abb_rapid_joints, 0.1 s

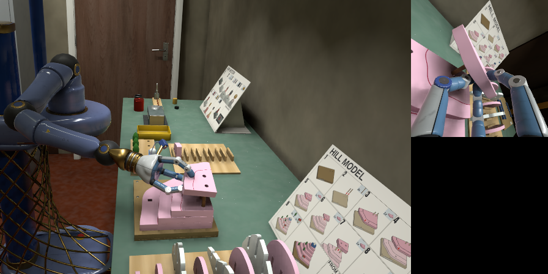R joints 112 106 85 84 -148 2 106, 463 -605 143, 88 -46 -13, -36 -81 46, 15, tips 0 -14 143, 20 12 146, -10 1 142. Torso joints 596. Base. Camera 294 -1454 617, 22 90 -36, 98 -20 9
MoveAbsJ [111.9,105.6,85.0,83.7,-148.3,1.5,105.9], vmax, fine, tool0;
g_MoveTo 15.5;
Set_thumb [0.0,-13.8,142.9];
Set_index [19.9,11.6,146.3];
Set_middle [-10.4,0.9,141.6];
Set_torso [595.7];
Set_base [0.0,0.0,0.0];

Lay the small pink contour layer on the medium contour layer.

MoveAbsJ [112.1,108.8,86.8,83.2,-150.5,0.6,103.6], vmax, fine, tool0;
g_MoveTo 0.5;
Set_thumb [0.0,-9.0,141.4];
Set_index [3.9,0.6,138.3];
Set_middle [-2.4,1.9,138.6];
Set_base [0.0,0.2,0.0];
